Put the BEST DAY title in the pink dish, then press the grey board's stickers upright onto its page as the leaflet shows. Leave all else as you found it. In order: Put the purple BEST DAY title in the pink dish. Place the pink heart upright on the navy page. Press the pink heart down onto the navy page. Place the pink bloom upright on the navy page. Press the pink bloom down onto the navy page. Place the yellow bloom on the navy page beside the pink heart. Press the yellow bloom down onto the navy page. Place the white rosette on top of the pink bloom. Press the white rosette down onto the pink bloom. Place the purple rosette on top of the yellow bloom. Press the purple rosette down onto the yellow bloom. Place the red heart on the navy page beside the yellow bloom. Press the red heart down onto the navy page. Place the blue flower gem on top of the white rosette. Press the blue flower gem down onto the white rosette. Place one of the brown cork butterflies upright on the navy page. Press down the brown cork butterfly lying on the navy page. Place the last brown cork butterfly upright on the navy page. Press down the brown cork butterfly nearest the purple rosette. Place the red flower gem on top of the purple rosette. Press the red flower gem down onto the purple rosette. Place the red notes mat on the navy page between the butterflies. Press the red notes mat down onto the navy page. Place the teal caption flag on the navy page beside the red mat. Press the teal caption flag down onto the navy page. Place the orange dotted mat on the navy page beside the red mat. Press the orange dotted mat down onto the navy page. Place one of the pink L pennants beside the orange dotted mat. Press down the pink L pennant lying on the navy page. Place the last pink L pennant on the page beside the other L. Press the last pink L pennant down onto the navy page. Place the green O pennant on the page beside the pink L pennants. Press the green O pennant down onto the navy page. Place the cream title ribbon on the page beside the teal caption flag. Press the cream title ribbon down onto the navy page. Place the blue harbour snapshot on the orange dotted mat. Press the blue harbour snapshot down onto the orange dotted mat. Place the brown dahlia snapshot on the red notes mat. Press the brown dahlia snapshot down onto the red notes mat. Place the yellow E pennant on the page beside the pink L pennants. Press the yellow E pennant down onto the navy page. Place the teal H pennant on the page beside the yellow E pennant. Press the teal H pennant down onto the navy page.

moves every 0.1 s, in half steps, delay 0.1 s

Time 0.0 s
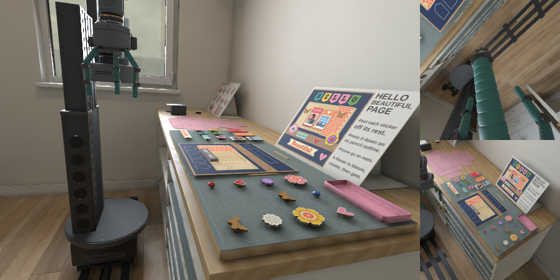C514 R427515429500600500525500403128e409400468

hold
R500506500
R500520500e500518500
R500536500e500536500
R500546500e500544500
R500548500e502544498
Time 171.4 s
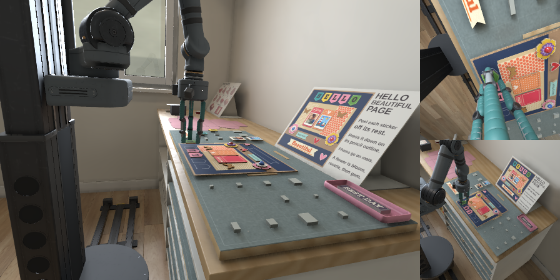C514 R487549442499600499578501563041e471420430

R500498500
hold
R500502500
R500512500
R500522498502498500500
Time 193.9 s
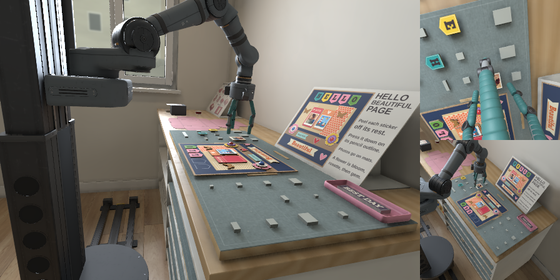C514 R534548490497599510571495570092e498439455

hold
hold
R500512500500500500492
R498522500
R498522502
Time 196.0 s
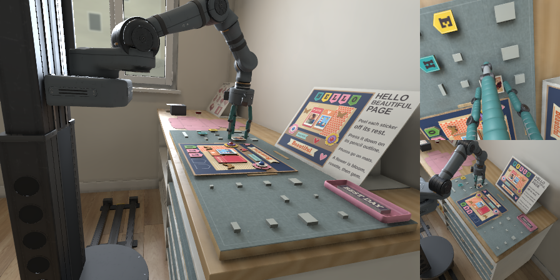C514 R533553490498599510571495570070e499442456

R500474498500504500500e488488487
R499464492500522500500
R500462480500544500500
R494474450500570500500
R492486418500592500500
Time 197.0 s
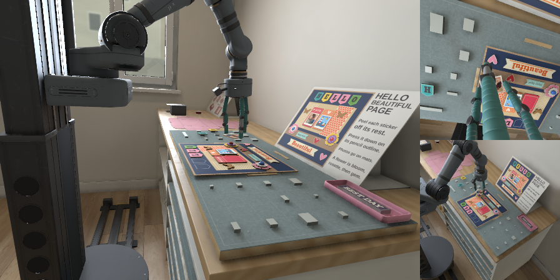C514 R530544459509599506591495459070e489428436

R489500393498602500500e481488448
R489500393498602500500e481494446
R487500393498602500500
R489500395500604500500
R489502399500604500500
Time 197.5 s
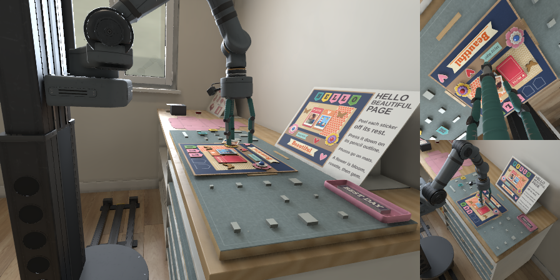C514 R526544427510599495507495400070e484425418

R489504415498602500500
R492508435498598500500
R495514462498580500500
R498518484498558500500
R500510496498530500500
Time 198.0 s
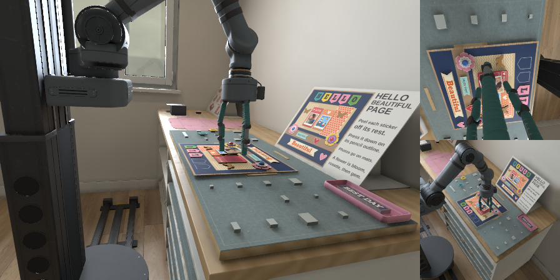C514 R524547411503599489432494427070e486427412

hold
R500500502500502498500
hold
R500500500
R500502500
R500512500
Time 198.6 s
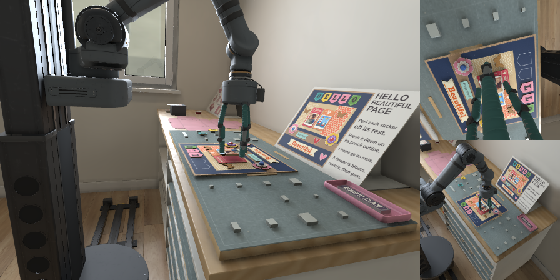C514 R524547412503599489429494430070e487428412

R502522500
R502520500
R502514500
R500508500
R500506500500500500510
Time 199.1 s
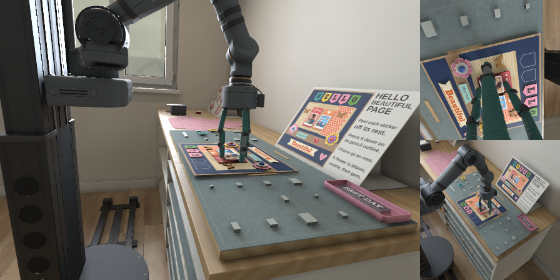C514 R524551412503599489429494430070e489430413

R500504500500500502509
hold
R500500500
hold
hold
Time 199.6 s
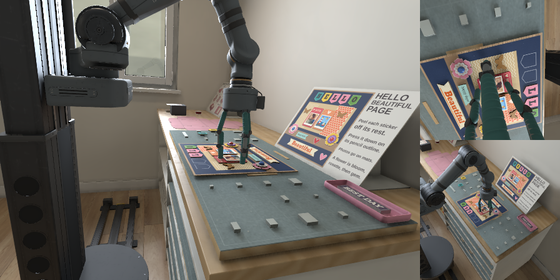C514 R524552412502599489429493430079e490431413

hold
R500492500
R498484502
R497488508504500500500
R498496514508500501460
R496500517508500503460
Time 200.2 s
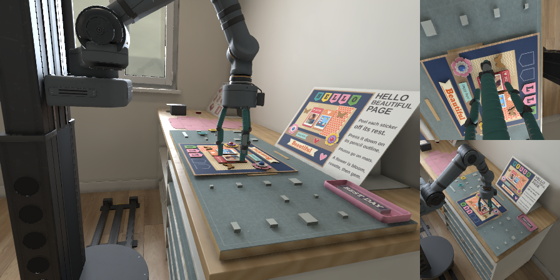C514 R524550412502599490429494430079e488429413

R496502517508500503460
R494502519508500503460
R496500517508500503460
R497500510506500501467
hold
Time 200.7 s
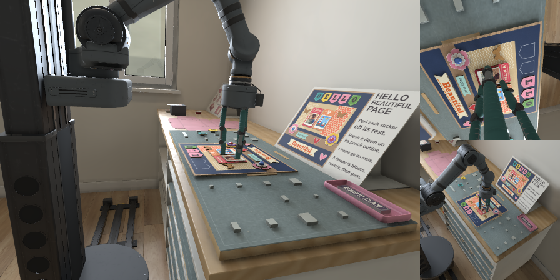C514 R523550417499600498429499429042e489429412

hold
hold
R500506500
R500512500
R500512500
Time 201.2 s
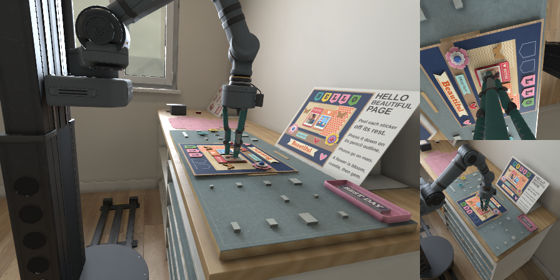C514 R522551418500600499429499429023e489430412

R500510500
R500508500
hold
hold
R500494500
R500478502500496500500
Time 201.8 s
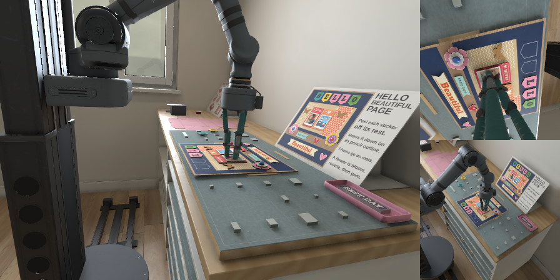C514 R522552418500600499429499429023e490430412

R498462512500480500500
R494458529500458500539
R490474566500434500500
R488490600500414502500e491500558
R487498619500406502500e495504569
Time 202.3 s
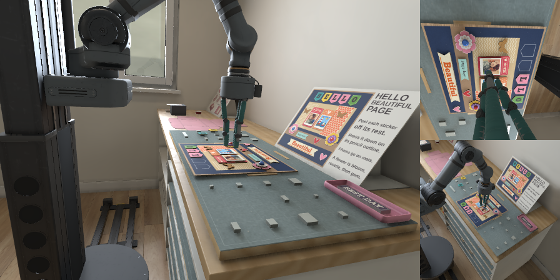C514 R521544428500600499462500408031e485425419

R485500619500406500500
R483502619500408500500
R485500619502408500500
R485500619502406502500
R483500619502406502500
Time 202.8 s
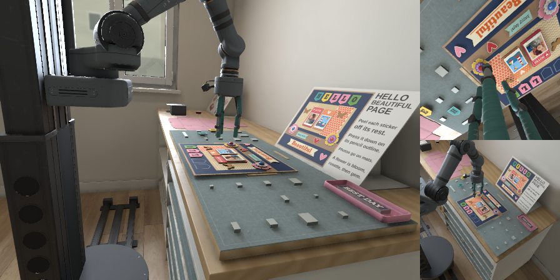C514 R518544458501600499540499408062e485426436

R483500619500406500500
R485500619500406500500
R485500619502408500500
R484502617502408500500
R484500617502406500500
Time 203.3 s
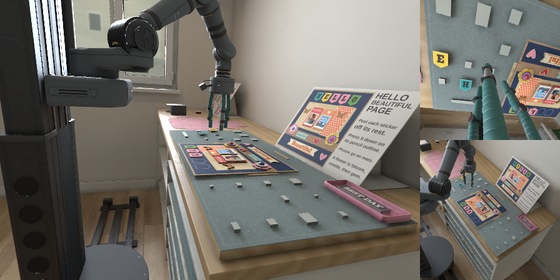C514 R513544494500600500599500483062e484432463

R484500615500406500500
R486506598500406500500e494534565
R490512578500410500500
R495518543502426500500
R500522518502446500500
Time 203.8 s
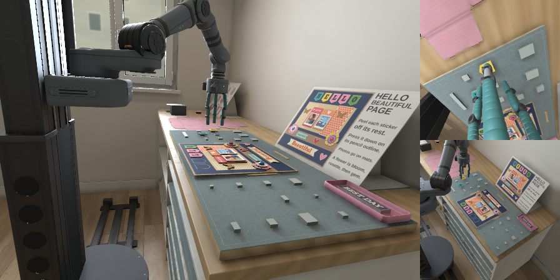C514 R510546520500600499576501565062e484439480

R502514504502472500500
R500504500
hold
hold
R498512498500502500489
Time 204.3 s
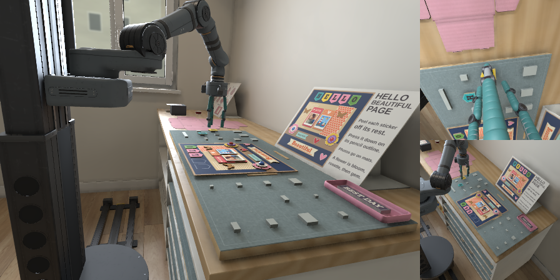C514 R510548521500600500563500578062e484441481

R498522498502502500500
R498520500
R500514500
R500510500
R500506500
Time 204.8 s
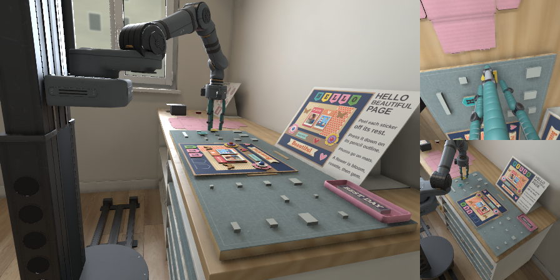C514 R509552521500600501564499577051e484443481

hold
hold
R500500500500500500486
hold
hold
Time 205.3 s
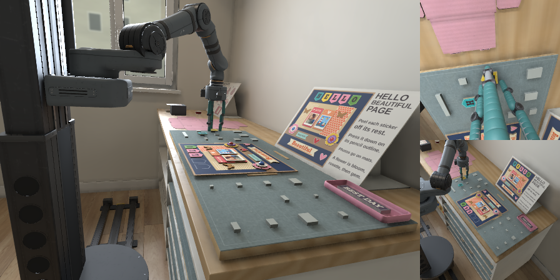C514 R509553521500600501564499577042e484443481

hold
hold
R500500500500500500494
hold
hold
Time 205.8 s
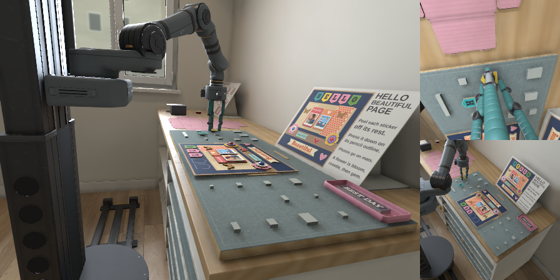C514 R509553521500600501564499577041e484443481

R500488500
R500474498500504500500
R498462486500520500500
R496458468500540500500
R491472431498562500500
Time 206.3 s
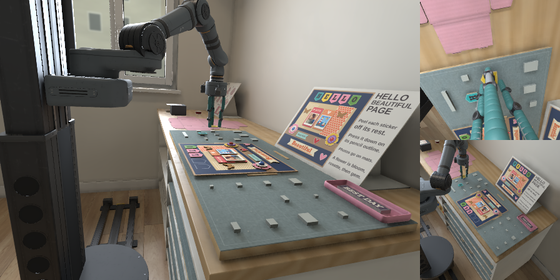C514 R509546518501600501575499566041e483437477

R489490393498582500500
R486498375500590502500
R484498371500590502500
R484500373498590502500
R484500375498592502500e485480413
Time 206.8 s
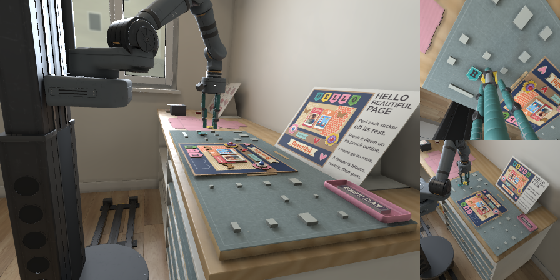C514 R505544485501600501599499490041e479427454

R486500375498592502500e483480413
R484498371500590502500
R484500373500590502500
R486500373498592500500
R486500373498592500500
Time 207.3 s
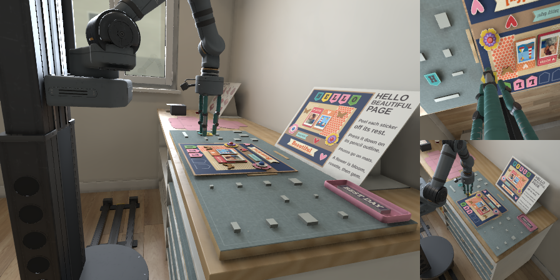C514 R500544450501600500556500417041e474421431

R484500375498590502500
R484500373498590502500
R487502377498590500500
R486506391498590500500
R489510415498588500500
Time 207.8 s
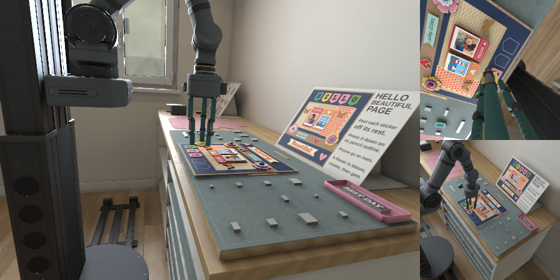C514 R496545420500600500481500402041e470419413

R496518448498572500500e498514468
R500524480498550500500
R500516496498526500500
hold
hold
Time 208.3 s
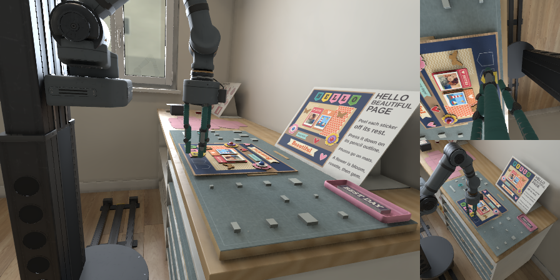C514 R495549410499600499436499423041e471422405

hold
R502512500
R504522500500498500500
R504522500
R502514500
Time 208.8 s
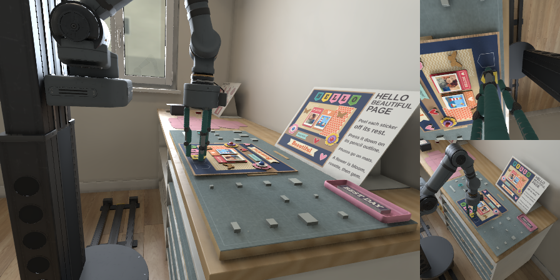C514 R496552410499600499437499422041e472424406

R500508500500500498500
R500504500500500498510
R500502500500500500504
hold
hold
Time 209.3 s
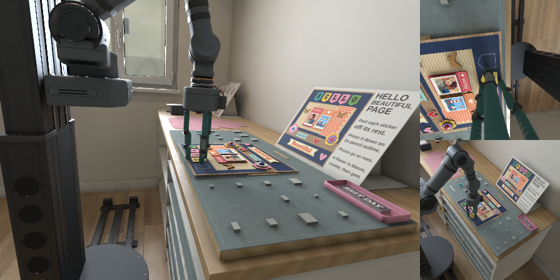C514 R496554410500600499437499422045e474425406

hold
hold
R500492500
R500484498
R510486497
R522496495500500500483
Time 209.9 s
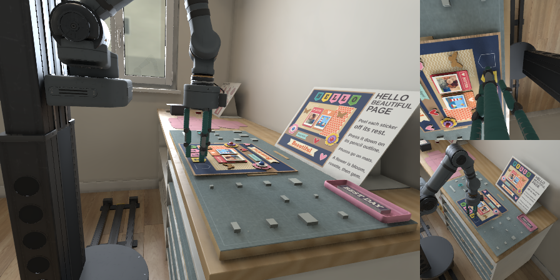C514 R496551410500600499437499422045e473424406

R525502493
R523502493
R514504496
R506510499
R502514500
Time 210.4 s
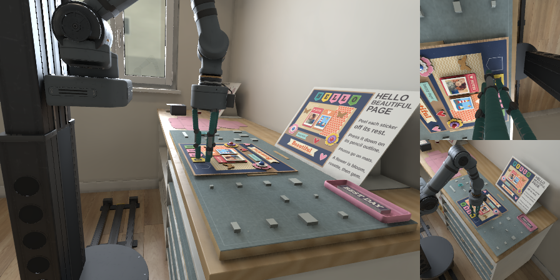C514 R501552408500600499437499422028e476425405

R500512500
hold
hold
hold
R502492500
